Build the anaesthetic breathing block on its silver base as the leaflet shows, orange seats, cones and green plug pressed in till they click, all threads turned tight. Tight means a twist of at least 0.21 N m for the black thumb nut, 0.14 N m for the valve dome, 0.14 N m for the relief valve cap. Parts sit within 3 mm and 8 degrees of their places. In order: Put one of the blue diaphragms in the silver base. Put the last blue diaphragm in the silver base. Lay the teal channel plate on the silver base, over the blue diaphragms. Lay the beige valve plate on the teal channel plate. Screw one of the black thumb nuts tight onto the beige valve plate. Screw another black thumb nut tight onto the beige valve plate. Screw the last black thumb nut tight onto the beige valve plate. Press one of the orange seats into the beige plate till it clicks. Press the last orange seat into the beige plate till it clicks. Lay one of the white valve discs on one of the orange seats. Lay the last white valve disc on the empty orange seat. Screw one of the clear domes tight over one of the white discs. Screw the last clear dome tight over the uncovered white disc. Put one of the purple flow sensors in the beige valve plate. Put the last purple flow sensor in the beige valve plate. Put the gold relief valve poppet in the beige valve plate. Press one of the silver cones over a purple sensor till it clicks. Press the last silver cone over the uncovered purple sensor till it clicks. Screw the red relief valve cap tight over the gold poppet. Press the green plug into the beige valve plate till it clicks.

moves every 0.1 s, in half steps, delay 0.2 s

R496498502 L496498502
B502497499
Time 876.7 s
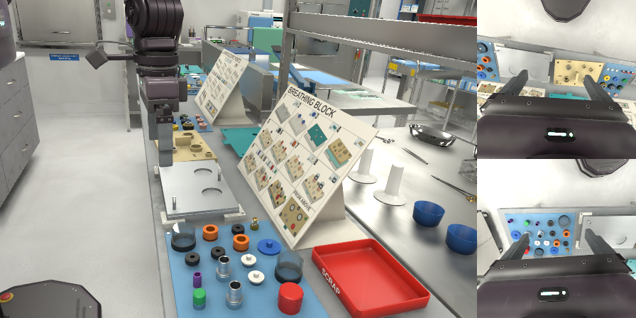C524 R474559390500600500465500594110e410466359 L441536490500600500465500594110e372434524

B508489497
B515478495
B521468493
L508504492 B527460491
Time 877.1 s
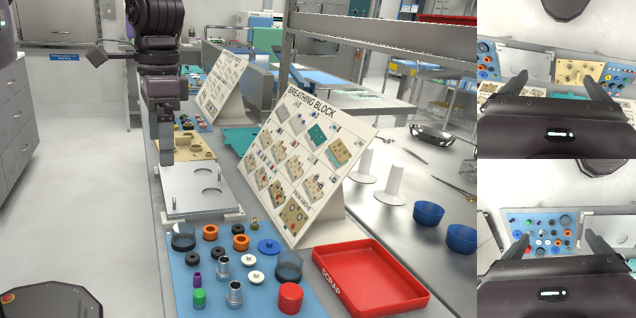C524 R476558388500600500465500594110e411466358 L443535488500600500465500594110e375434522

B531455489
B532453489
B531454489
B529456490
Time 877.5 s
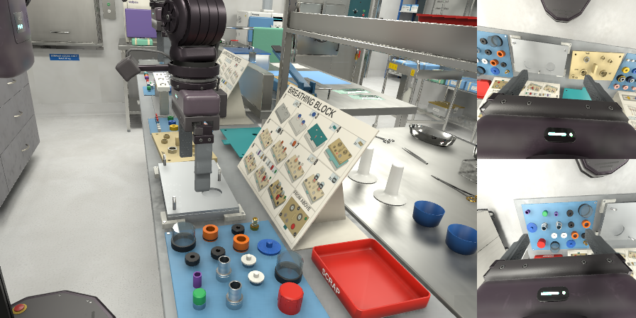C524 R493559369500600500468500595110e425466344 L464536471499600500468500595110e393434509

B525462491
B520470493
B513480495
B506491497
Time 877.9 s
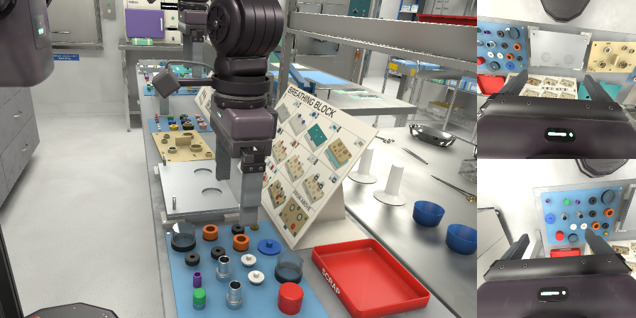C524 R508559351500600500471500596110e440466327 L481536453500600500471500596110e413434494

hold
hold
hold
hold
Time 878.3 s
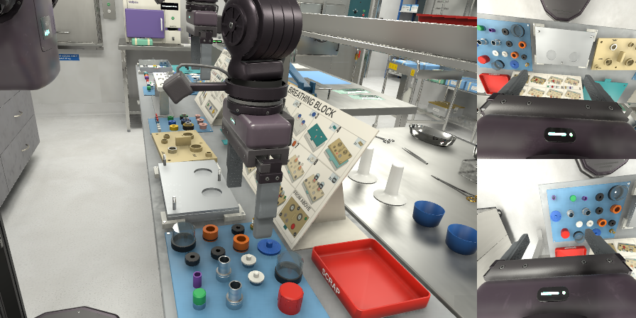C524 R510558348500600500472500596110e443466322 L484536450500600500472500596110e418433489

hold
hold
hold
hold
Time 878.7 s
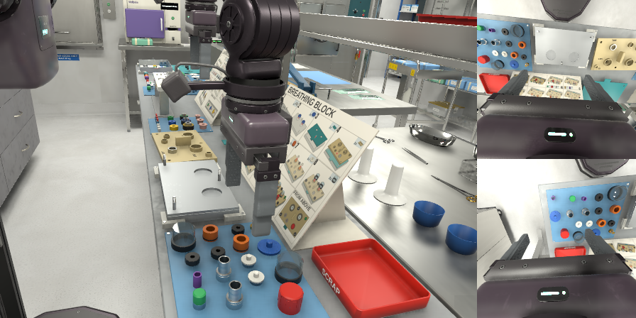C524 R511559348500600500472500596110e444466323 L485536450500600500472500596110e419434489

hold
L496498504500498500500
L502500504498492500500
R500500498 L506500510496480498500
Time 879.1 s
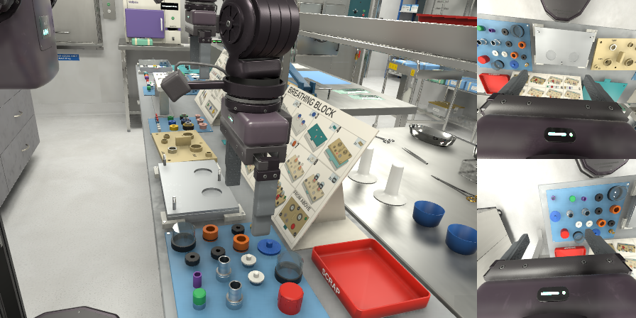C524 R510558348500600500472500596110e444466322 L484536450500600500472500596110e419434489

L507498520494468496500
L507498530492458496500
L508500540492446496500
L510502548490436496500
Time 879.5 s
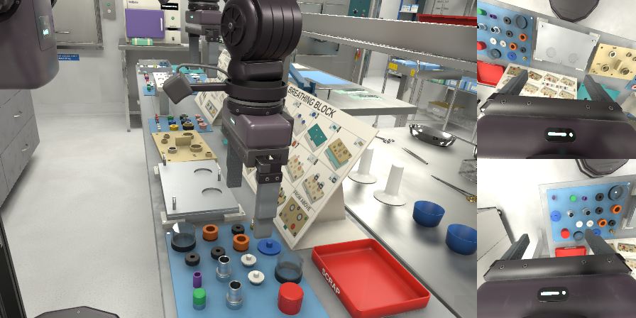C524 R511559348500600500472500596110e444466323 L486536453501600497454504589110e419434493

L510506556488426499500e511524572
L509510566488418501500e510532580
L505516578488410503500e504534582
L500522586488406505500e498538582
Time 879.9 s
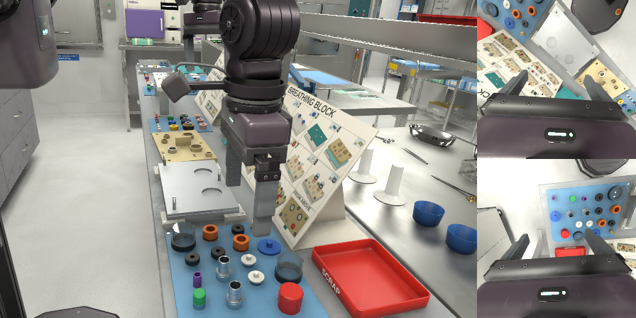C524 R511559348500600500472500596110e444466323 L489537464506599490416511553110e420437507

L492528590490402504500e492544582
L482534595490398506500e488550581
L474538599492398510500e481554579
L464544600495400512500e477556573
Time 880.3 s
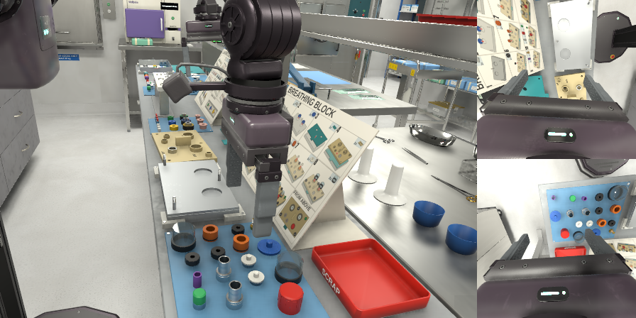C524 R511559348500600500472500596110e444466322 L489543484511599488402509481110e419446526

L458546596495404512500e473556567
L452546592497408512500e469556559
L446546586501414512500e466554552
L441544577503422512500e468550543
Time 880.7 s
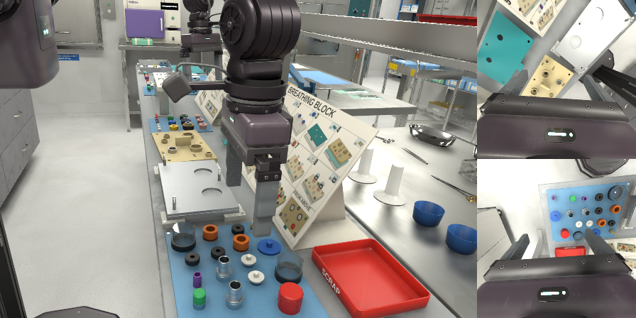C524 R511559348500600500472500596110e444466322 L483551503510599491436499423110e412458544

L443538569502430510500e468542535
L445534559502438510500e469538529
L450528548504448510500e473532523
L458522538504460508500
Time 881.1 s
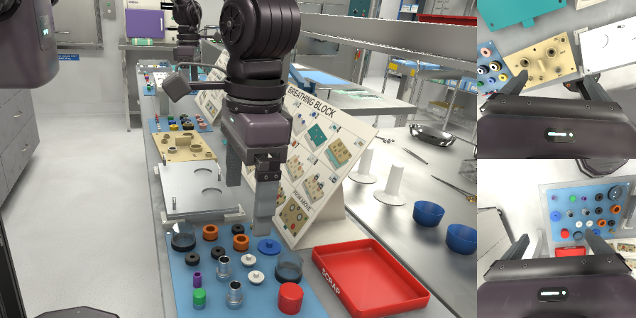C524 R511559348500600500472500596110e444466322 L469562522505600497498497400110e403469555

L469516525502472504500
L481510515502482502500
L490504506
hold
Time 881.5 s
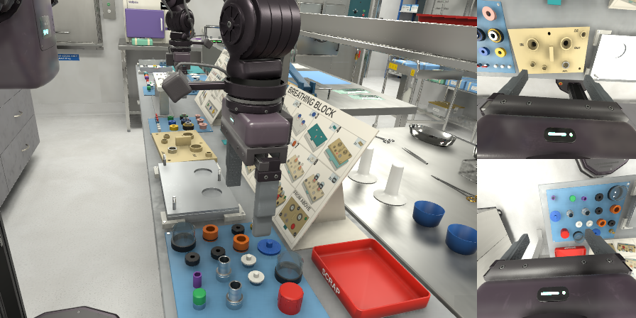C524 R511559348500600500472500596110e444466322 L461567529501600499527499404110e397475559

hold
L498498500
hold
L496498500
L494496500
hold
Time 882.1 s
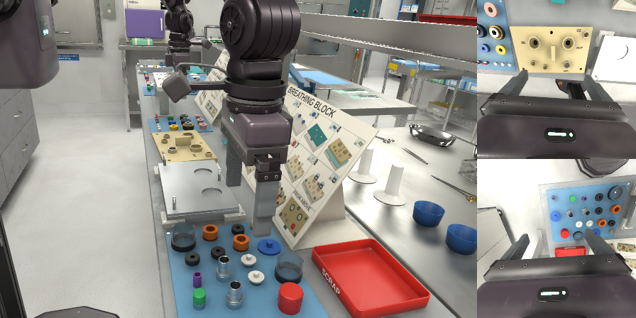C524 R511559348500600500472500596110e444466322 L461567530500600500528500404110e397475559

hold
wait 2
R496498498
R494500494500498500500
R491500488502496500500
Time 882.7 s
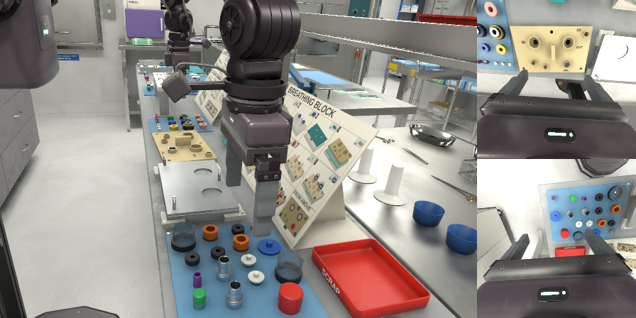C524 R511559348500600500472500596110e444466322 L461567530500600500528500404110e396475559

R491502484502494498500
R489504482504494498500e490504492
R487506479504492500500 L498500500
R485508479504490498500
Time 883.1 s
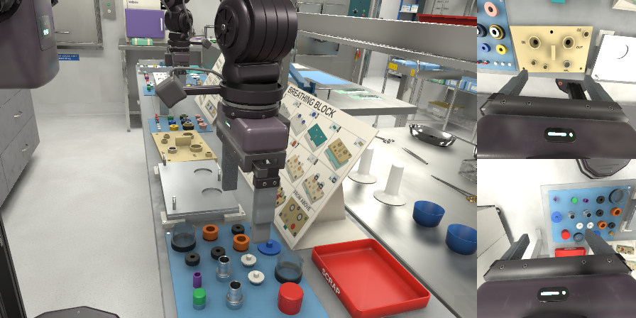C524 R509559345500600501468499595110e442468321 L461567530500600500528500404110e396475559

R481512481504488498500
R481516481506486500500
R479520483508484500500
R477524489508482498500
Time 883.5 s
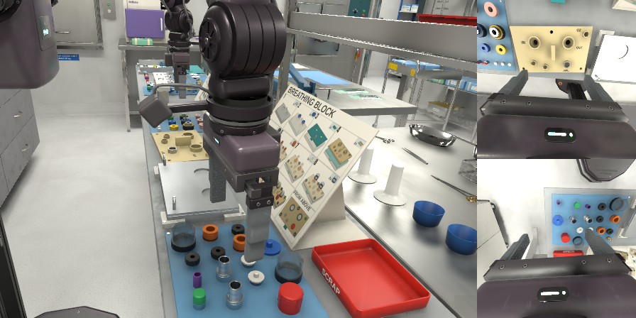C524 R507562341501600505460496592110e438471317 L461567530500600500528500404110e396475559

R476528497510480498500
R476532503510476498500e487530487
R477534513512472497500e487542485
R479538523514470497500e491548486
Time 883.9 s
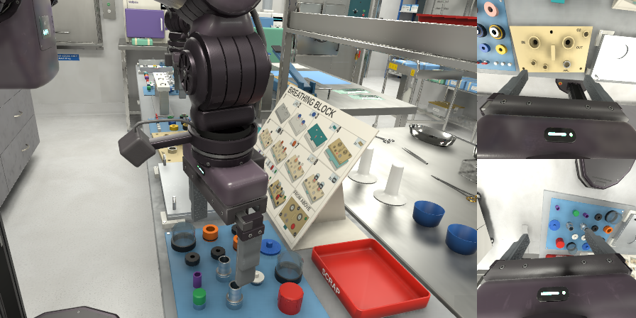C524 R502568339500599513447489584110e433476314 L461567529500600500528500404110e396475559

R481540531514466495500e498550490
R482540541514462493500e502552494
R484540553514460493500e508558496
R487538563514456491500e516556501
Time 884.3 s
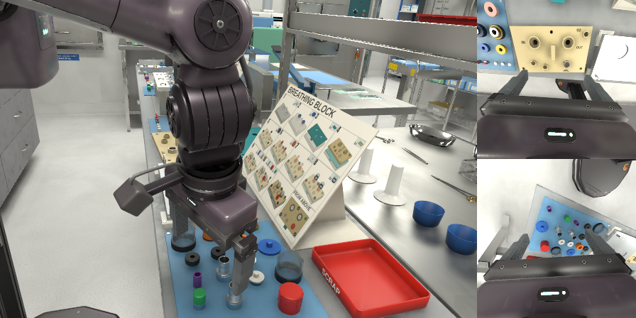C524 R499577344499597523427483567110e431485311 L461567529500600500528500404110e396475559

R489534569514452491500
R491530576516450489500
R494528580513448487500e531546513
R494522582511444485500e539538518
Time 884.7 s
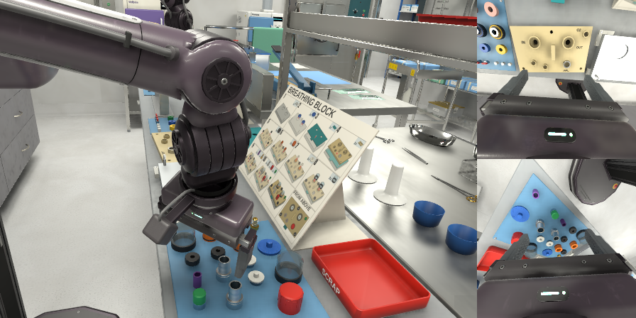C524 R497586358495594533408483535110e433496311 L461567530500600500528500404110e396475559

R498514584511442483500e543528522
R496512580509442484500e547524526
R497506576507440482500e547516528
R499502570505440482500e551508532
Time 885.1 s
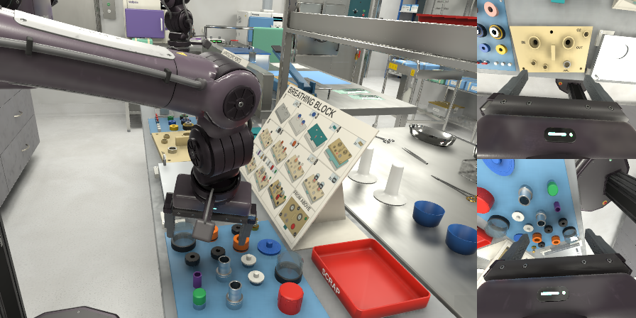C524 R496591376489592538401492491110e441504314 L461567530500600500528500404110e396475559

R501498562503442480500e549500532
R500496552501442480500e545494532
R502494544499444480500e543488532
R506492536497446480500e546480534
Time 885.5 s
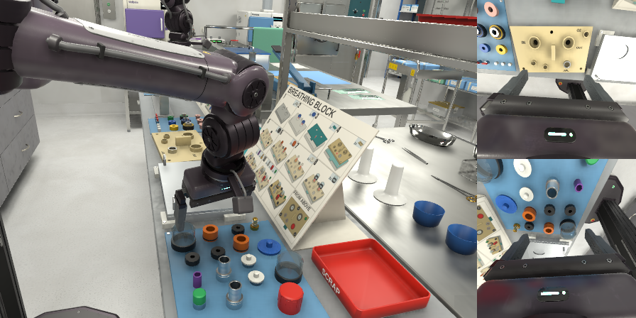C524 R497592391486593535415507447110e451506321 L461567530500600500528500404110e396475559

R507490528495446482500e544476536
R509490518493450482500e537474532
R512490509491454482500e531470531
R514486503489456484500e529470533
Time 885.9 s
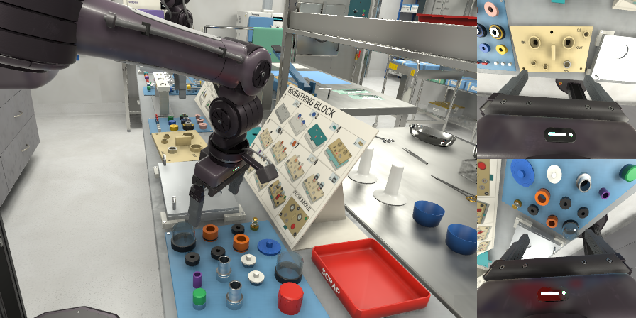C524 R498590399486595526446515417110e460501327 L461567530500600500528500404110e396475559

R514484499489460484500e525464529
R516486495489464486500e521464527 Le506502500
R518486491489466488500e519468527
R515484487489470488500e513470521
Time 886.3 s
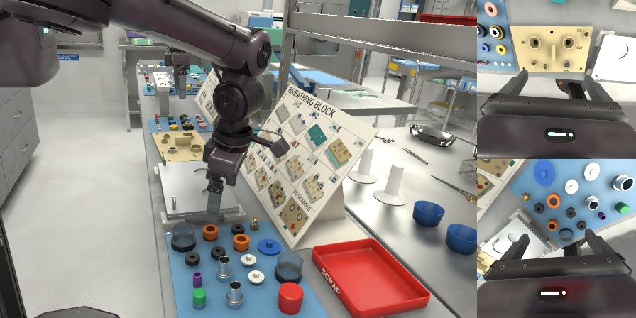C524 R502587399491598515478512403110e465494333 L461567530500600500528500404110e396475559

R515484487490476490500e511472518
R513486485490480492500e511474520
R511488487492482494500e509476518
R508490490494486494500e507480516
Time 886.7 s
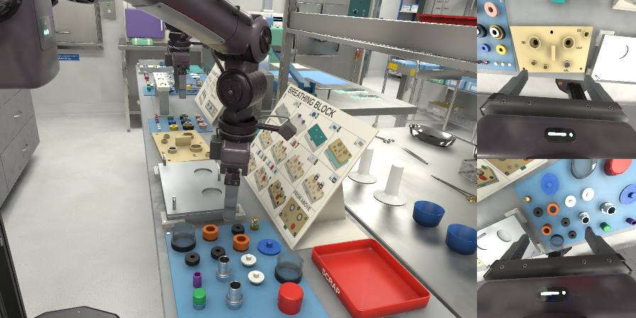C524 R506584397496600505500505400110e468487337 L461567530500600500528500404110e396476559

R506492492496490496500
R502494494496494498500
R500496496498498498500
hold
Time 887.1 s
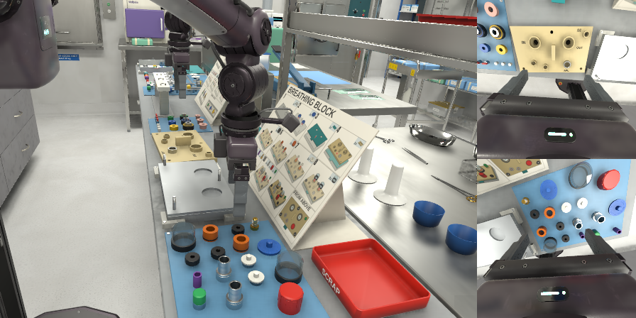C524 R508583395499600501511501401110e469483339 L461567530500600500528500404110e396476559

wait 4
R496498500
hold
hold
R498498498
hold
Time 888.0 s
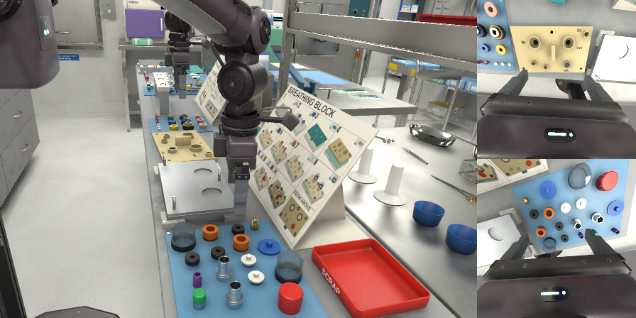C524 R508582395500600500511500401110e469483339 L461567530500600500528500404110e396476559

R502502500500498500500 L504504502500500500460
R510510504500496500500 L516514507500500500460
R524526509500492500500 L539530514500500500460
R545544514500486500500 L563548521
R559556519500482500460 L581560528500500500460
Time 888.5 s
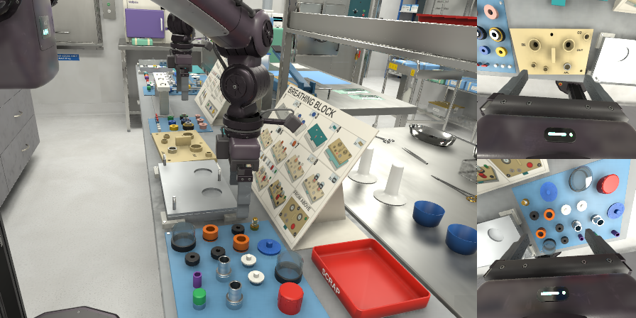C524 R510584395500600500513500401110e469483340 L464570531500600500528500404110e398476559

R567562521500480500460 L590566532500500500466e585540466
R557562520500482498460e531546561 L587568530
R535558512500488498500 L585568530
R514546503500496498460 L577564527502500498500e578560447
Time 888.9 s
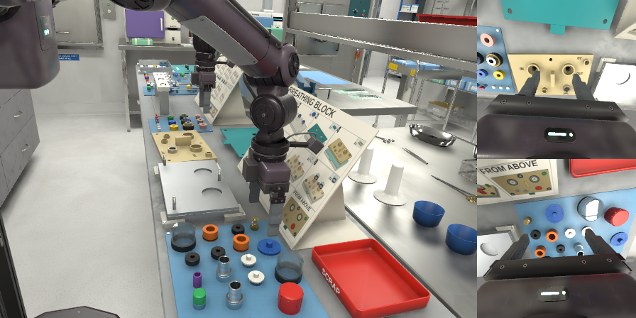C524 R524597400499600500527500404110e477488353 L482584537499600499528500404057e414481553

R502528500502498498460 L559564519e566568447
R498514498502500498460 L535556512
R498504498500500500460 L512538505
R496498500500500500464 L500520502
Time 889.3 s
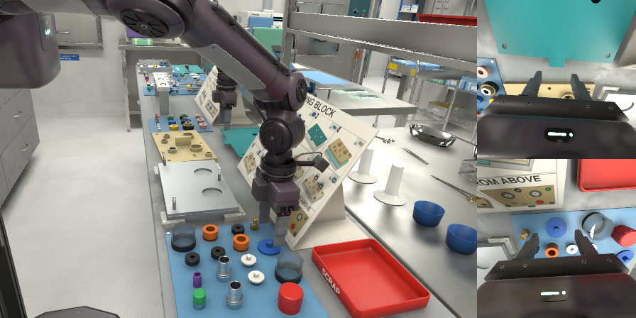C524 R527606401500600500531500405069e480495359 L498599543499600500528500404056e430494542

hold
L496500500
hold
hold
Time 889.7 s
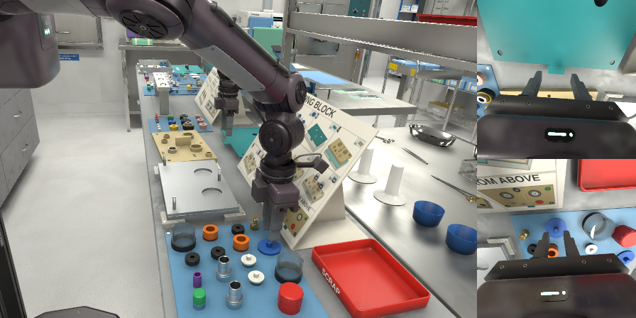C524 R527607401500600500531500405027e480496359 L499603543499600500528500404056e432498540

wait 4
L496498498
hold
hold
hold
R498514500
R498528500
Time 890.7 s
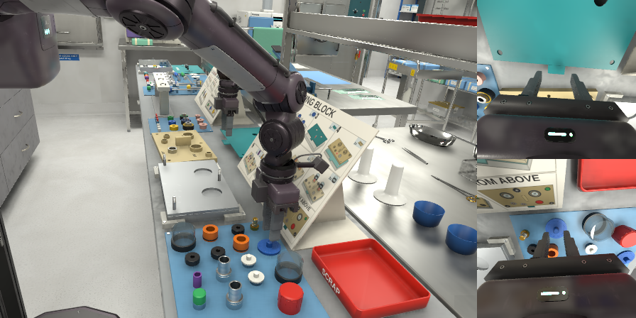C524 R527607401500600500530500405027e480496359 L499603543500600500528500404056e432498540

R496532500
R498526500
R496514498
hold
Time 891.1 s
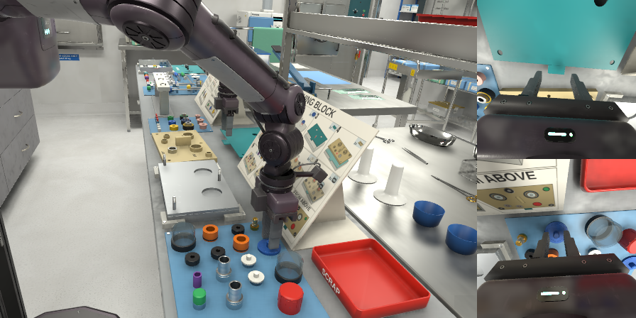C524 R527613401500600500531500405027e480499361 L499603543500600500528500404056e432498540

R496498500
R498498500500500500473
hold
hold
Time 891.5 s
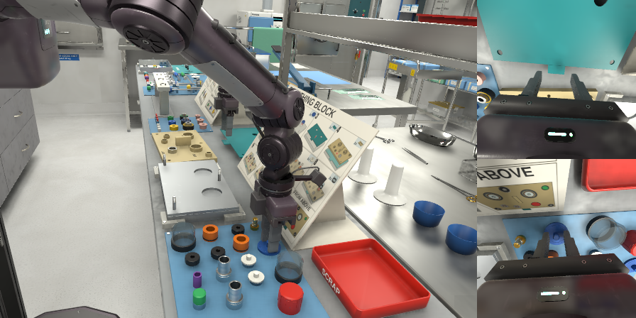C524 R527614401500600500530500405027e480500361 L499603543500600500528500404056e432498540

hold
hold
hold
hold
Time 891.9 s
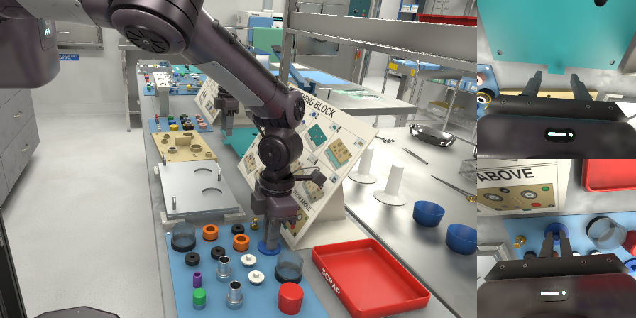C524 R527614401500600500531500405011e480500361 L499603543500600500528500404056e432498540

hold
R498482500
R494464504
R483446523500498500500
R470438547500496500500
R457452572498496500500
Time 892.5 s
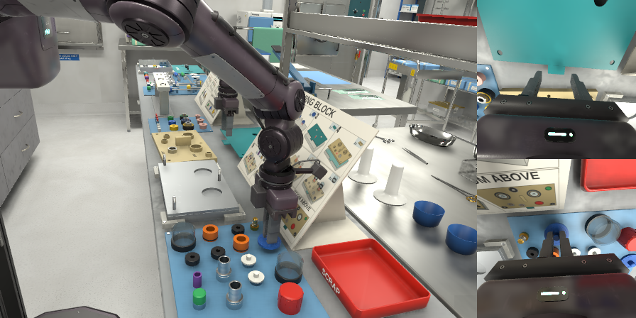C524 R527609402500600500531500405011e480498360 L499603543500600500528500404056e432498540

R446472592500494500500
R440482601500492500500
R440484601500492500500
R440484599500492500500e509498572
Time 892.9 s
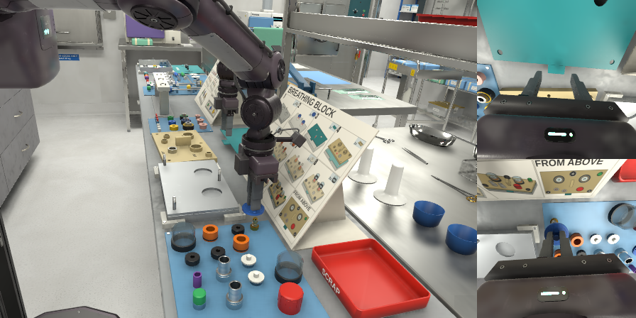C524 R517600419500600500535500406011e481493363 L499603543500600500528500404056e432498540

R440484597500492500500e507496576
R442482597500492500500
R442482599500492500500
R440484599500492502500
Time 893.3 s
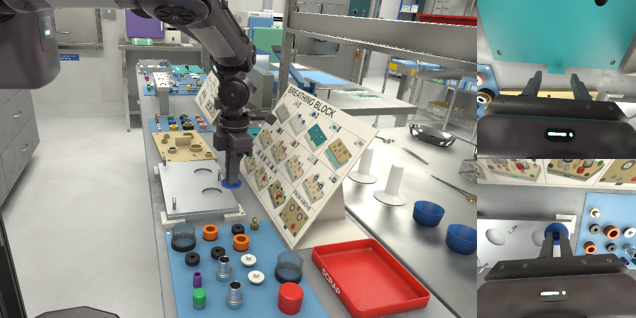C524 R504596442500600500540500409011e483493377 L499603543500600500528500404056e432498540

R442484597502492500500
R444486595502494500500
R448494588500494500500
R464524556
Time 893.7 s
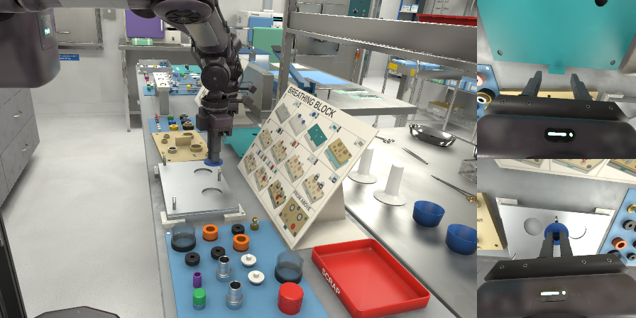C524 R492593464500600500546500411011e482493395 L499603543500600500528500404056e432498540

R483552523502498500500
R496550504
R500530498
R498512496
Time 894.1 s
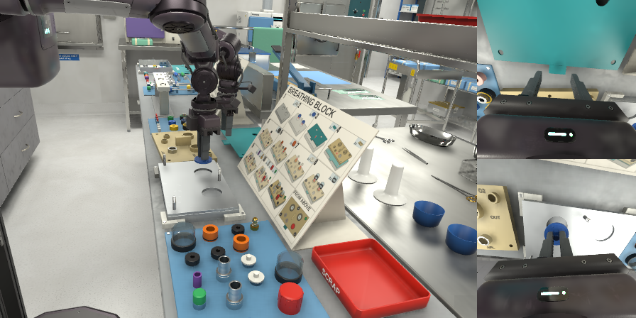C524 R485600476499600500548500412011e478498408 L499603544500600500528500404056e432498540

hold
hold
hold
hold
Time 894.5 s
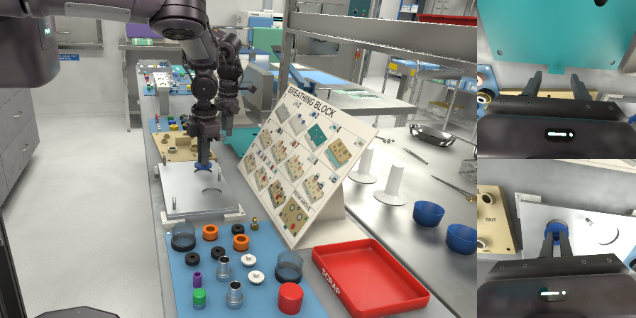C524 R485603475500600500548501412011e478501409 L499603543500600500528500404056e432498540

hold
R500500494
R500498494
R500498496
hold
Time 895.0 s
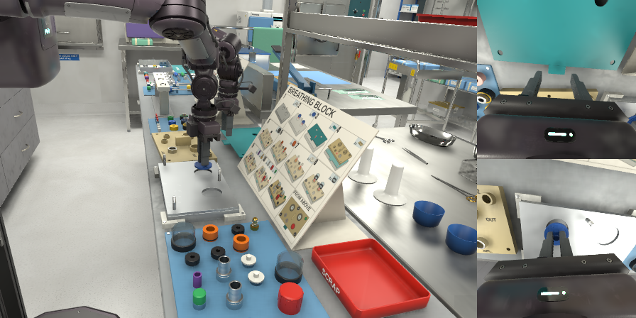C524 R485603475500600500548500412011e478501409 L499603543500600500528500404056e432498540

hold
hold
R498506496
R498514496
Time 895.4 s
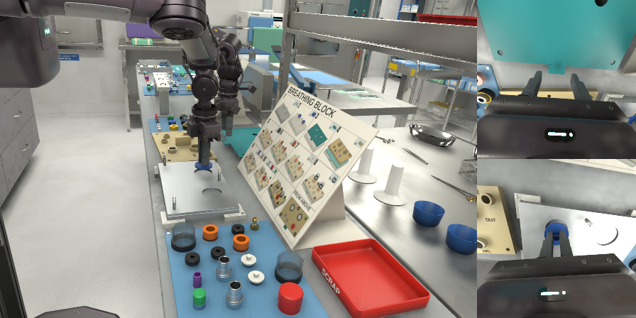C524 R486603475500600500548500412011e478501408 L499603543500600500528500404056e432498540

R498516496
R496514498
R496510498
R498506498500506498500
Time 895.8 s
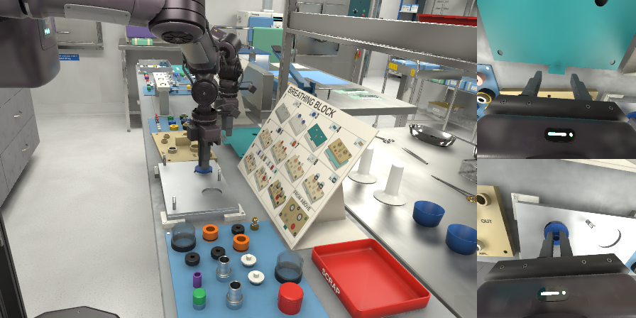C524 R486606475500600500548500412011e478502409 L499603543500600500528500404056e432498540

R500504498500544498500e496508506
R498502498500582500500
R498500496500598500500
R498502494500594500500
